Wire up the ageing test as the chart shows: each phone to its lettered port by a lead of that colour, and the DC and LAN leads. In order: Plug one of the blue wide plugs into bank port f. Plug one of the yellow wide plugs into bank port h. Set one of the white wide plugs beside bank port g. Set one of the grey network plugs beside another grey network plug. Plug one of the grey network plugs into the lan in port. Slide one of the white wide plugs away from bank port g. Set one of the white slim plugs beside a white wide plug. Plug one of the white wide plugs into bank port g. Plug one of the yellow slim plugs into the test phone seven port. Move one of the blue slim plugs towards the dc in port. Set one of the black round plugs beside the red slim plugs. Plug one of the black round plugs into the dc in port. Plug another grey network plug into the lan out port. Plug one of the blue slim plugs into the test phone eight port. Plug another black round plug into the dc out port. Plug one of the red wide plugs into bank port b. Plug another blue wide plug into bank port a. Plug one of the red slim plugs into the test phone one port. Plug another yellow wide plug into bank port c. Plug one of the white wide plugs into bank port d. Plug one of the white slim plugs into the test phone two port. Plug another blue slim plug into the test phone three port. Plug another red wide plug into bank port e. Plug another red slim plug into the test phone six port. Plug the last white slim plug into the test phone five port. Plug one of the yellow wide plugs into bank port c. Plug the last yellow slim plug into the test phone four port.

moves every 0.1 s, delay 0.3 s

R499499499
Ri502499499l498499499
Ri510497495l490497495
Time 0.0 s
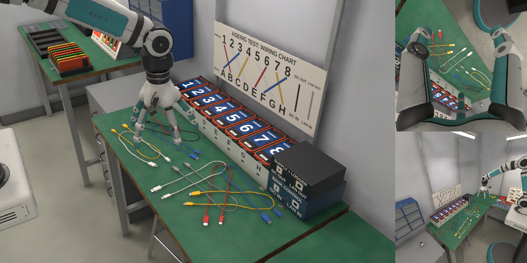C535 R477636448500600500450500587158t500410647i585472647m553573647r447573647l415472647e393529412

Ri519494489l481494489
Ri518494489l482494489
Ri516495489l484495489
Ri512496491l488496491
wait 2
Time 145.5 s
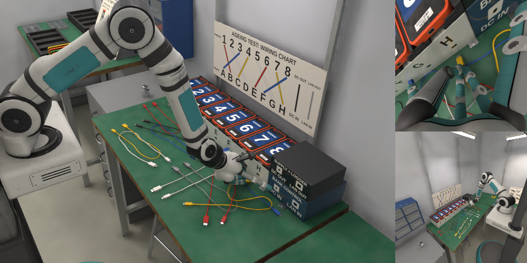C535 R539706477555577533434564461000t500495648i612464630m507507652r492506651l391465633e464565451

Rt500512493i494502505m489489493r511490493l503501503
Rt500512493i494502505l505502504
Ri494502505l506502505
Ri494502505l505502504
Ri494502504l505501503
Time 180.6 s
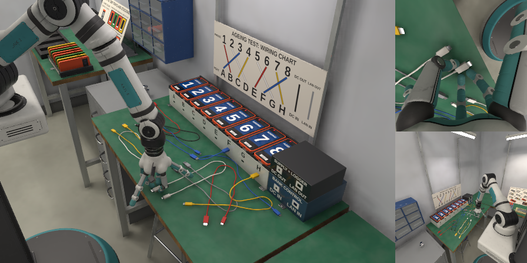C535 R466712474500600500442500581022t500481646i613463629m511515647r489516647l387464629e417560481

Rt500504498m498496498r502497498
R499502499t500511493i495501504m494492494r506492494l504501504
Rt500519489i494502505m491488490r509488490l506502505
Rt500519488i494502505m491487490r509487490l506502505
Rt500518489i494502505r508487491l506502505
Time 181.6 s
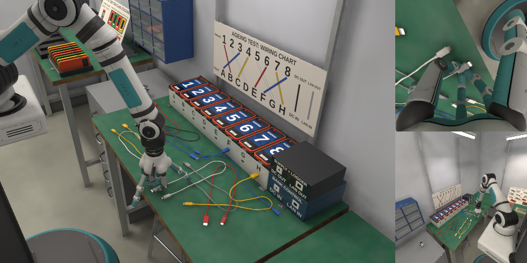C535 R466712474500600500442500581012t500486645i603466637m507512645r493512646l396466637e417561481

R498497500i493502504m494486491l505502503
R497493499i493502504r506486491l505502503
R493489497500501500500
R488488494500503500500m493490492r507490492l503501502
R481490490500505500500
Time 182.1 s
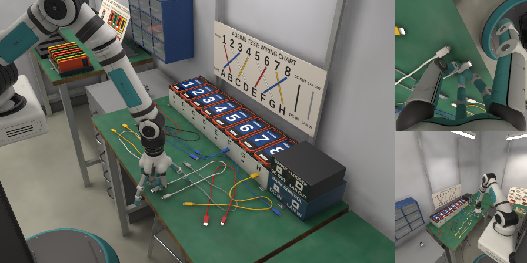C535 R466711474500600500442500581006t500490643i594469643m507509644r493509645l404469642e417560481

R473495487500506500500
R469498485500506500500
R468498484500507500500
R468499484500508500500i499501500m493490493l499499499
R469498484499508500500
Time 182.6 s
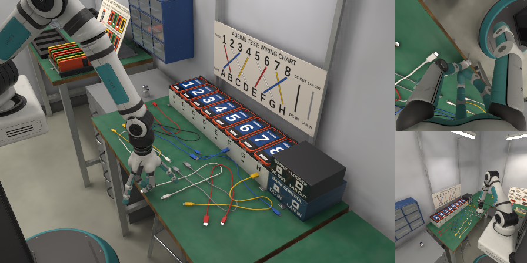C535 R457707469500600500448500586005t500489644i590471645m506508644r494508644l408470644e412555479

R472497487499511500500
R478496492500515500500t500514491l501500500
R489494500500521500500
R500491506500527500500l502501501
R506490511500532500500l503501501
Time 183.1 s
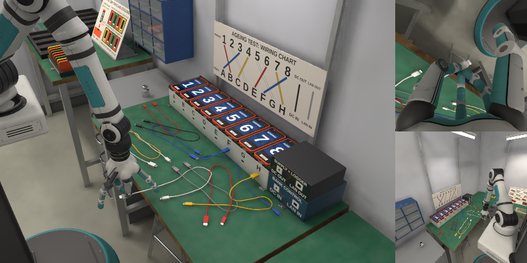C535 R441707462501600500464500593005t500489644i589471645m506509644r494508644l407470644e405550473

R508491513500534500500
R509491513500534500500
R509492513500534499500
R509493513501534499500
R509493513501534499500
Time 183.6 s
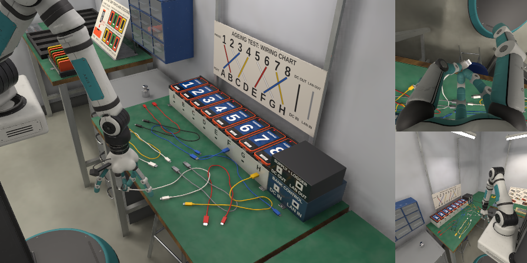C535 R442702466501600500519500598005t500489644i589471645m506508644r494508644l411471645e402547476

R509494513501534500500
R509495513501534500500
R509496513501534499500
R509497513501534499500
R508498513501534500500
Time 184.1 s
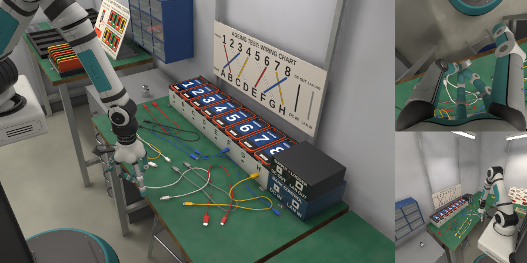C535 R448699473501600500573499568005t500489644i589471645m506509644r494509644l412471645e402545481

R508499513501534500500
R509499513501535500500
R509500512501535501500
R509501512501534501500
R508502513501534500500
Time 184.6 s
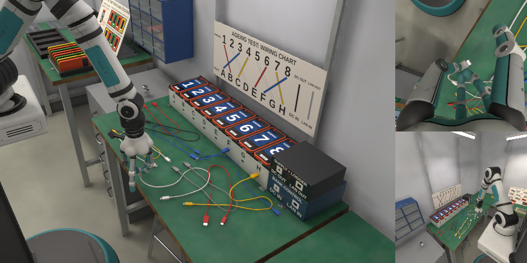C535 R453698481502600500599498510006t500489644i589471645m506509644r494509644l412471645e403546485

R508503513500535500500
R508504513500535500500
R508506512501534500500
R509507510501531500500
R507513505500524500500
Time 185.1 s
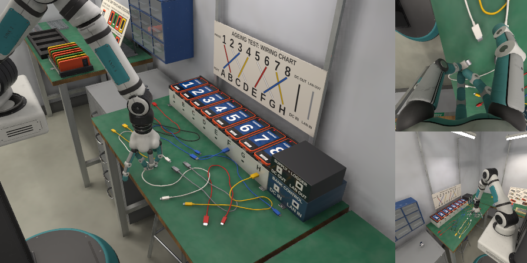C535 R458700488500600500585499448006t500489644i589471645m506509644r494509644l412471645e406548489

R507518501500517500500
R508519500500509500500
R510516501
R509512503
R507508504
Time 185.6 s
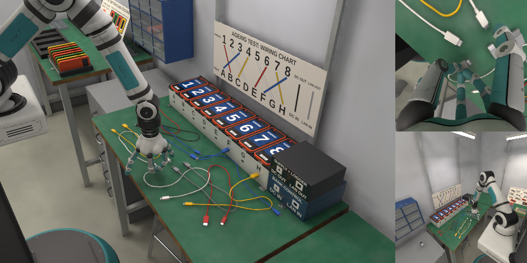C535 R463707491500600500553500415006t500489644i589471645m506509644r494509644l412471645e412554491

R505504503
R503503502
hold
hold
Rt500512492l499500500
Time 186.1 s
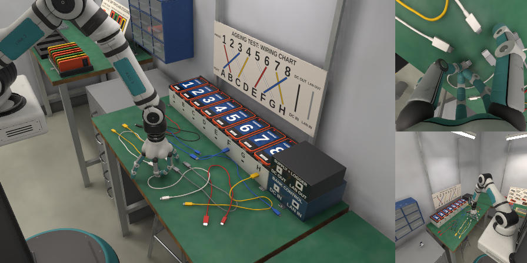C535 R466711492500600500553500415006t500490644i589471645m506510644r494510644l412471645e417560492

Rt500507495i506498497m497493495r504493495l493498497
Rt500496500i513495492m503502499r498502499l484495491
Rt500488503i520493487m507507502r494507502
Rt500487504i514495491m507508502r494508502l487496491
R500501500t500485505i510497493l490497492
Rt500489504i506498495l492497493
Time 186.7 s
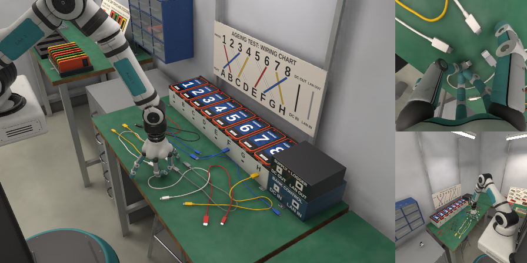C535 R466711493500600500553500415007t500490643i592471644m506510644r493510644l407470644e417560492

R498495499t500494502r499502501
R496489498500501500500m502502501r498502501
R495482497501502499500t500501500
R494479497502505498500t500503499r499501500
R495483498505511496500
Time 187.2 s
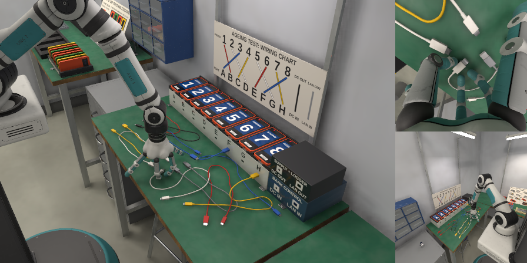C535 R467711493500600500553500415031t500473647i612464630m513518646r487518646l388464630e417560492

R496490499508517495500t500502499
R498496500510522495500
R499499501511524494500
R499500500511524495500
R499500499510523496500
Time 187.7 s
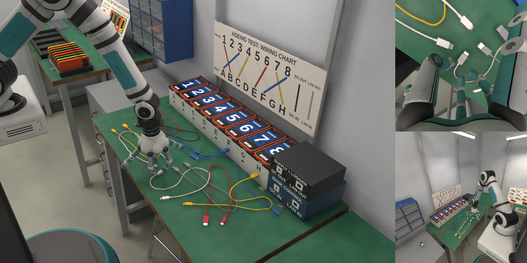C535 R465703492506600507539504408033t500475647i612463630m514520647r486520647l388463630e411552489

R500500500510523497500
R499500500510523498500
R499499500511523498500
R498499500512523497500
R499499499512524497500
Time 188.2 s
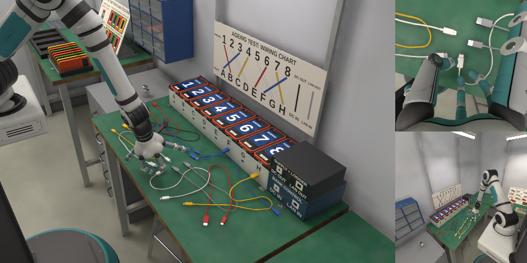C535 R465704493520596520497521402033t500476647i612463630m514520647r486520647l388463630e409551484

R499500498513525497500
R498500498515525497500
R497500497516525496500
R497500496517525496500
R498500496515521496500
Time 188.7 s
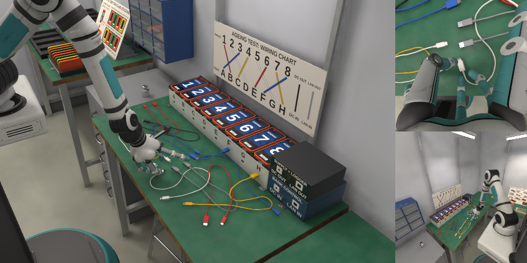C535 R465704493534590528457542420033t500476647i612463630m514520647r486520647l388463630e409552481

R498500497511515496500
R498500499506509497500
R498499500
hold
R499499500501500500500
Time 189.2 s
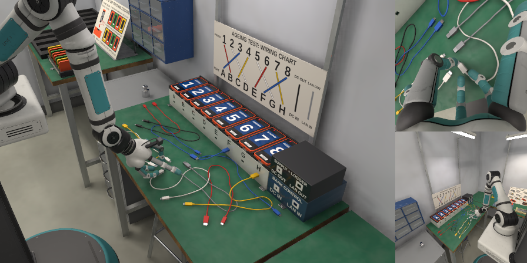C535 R465704491553578534436562456033t500476647i612463630m514520647r486520647l388463630e412555475

hold
hold
hold
R499502501500494500500
R499504502500487500500
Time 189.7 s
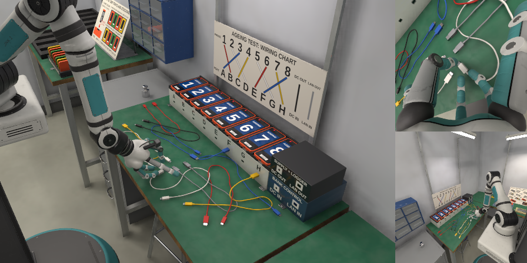C535 R465704491555577534435564460033t500476647i612463630m514520647r486520647l388463630e412556475

R499506501500484500500
R499507501500484500500
R499509501500489500500
R499509500500495500500t500502500m499499500r501499500
R499507500t500502499m498498499r501498499
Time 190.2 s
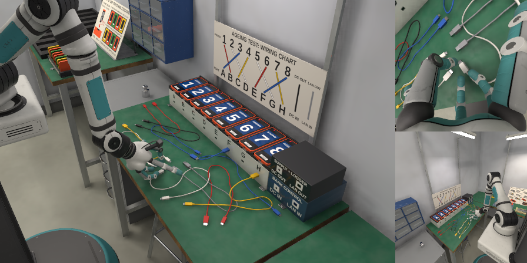C535 R464705492549577542442564450033t500476647i612463630m514520647r486520647l388463630e413558472

R499504500t500505498i497501502m496495498r503496498l503501502
R498502499t500502500i500500499m498498500r501498500l499500499
R498501499t500501500i500500499m500499500r501500500l499500499
R498501499t500503499i498501502m498498499r502498499l502501502
R498502499t500504498i496501503m498498499r502498499l506502505
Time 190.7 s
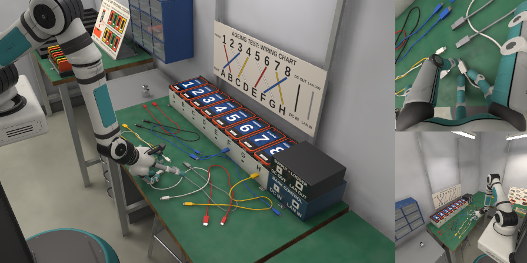C535 R464710493544577547447564444027t500478646i612464630m513517646r487518646l389463630e416562470

R498502499t500505498i494502505m497497499r503497499l506502505
R498501499t500502500i494502505m499500500r501500500l506502505
R498501499t500502499i494502504m499499499r502499499l506502505
R498502499t500501500i494502504m500501500r500501500l506502504
R498502499t500502499i494502504m499500500r501500500l506502504
